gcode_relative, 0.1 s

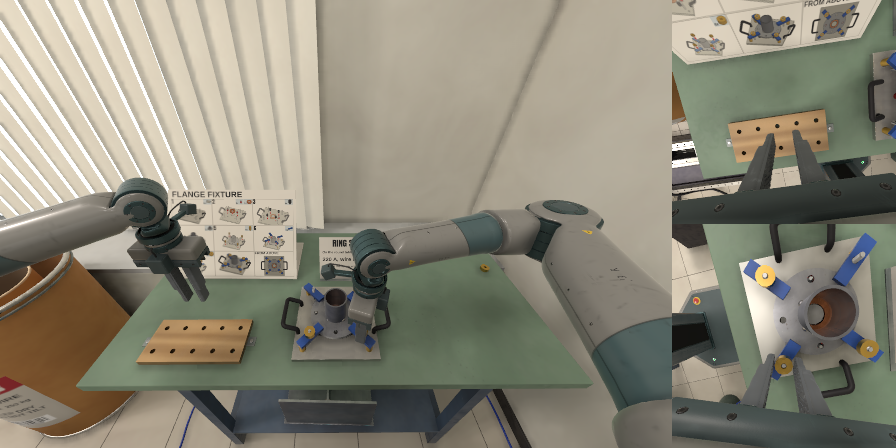R 442 -64 214, -1 0 -100, 94 -33 -1, 31. L 485 342 296, 0 0 -100, 0 -100 0, 29. Base. Head 0 35. Camera 143 2 753, 81 0 -58, 0 -100 0

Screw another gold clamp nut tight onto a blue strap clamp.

T1 G91 G1 X0.0 Y0.1 Z-0.7 A0.0 B0.0 C-11.7 S16.1
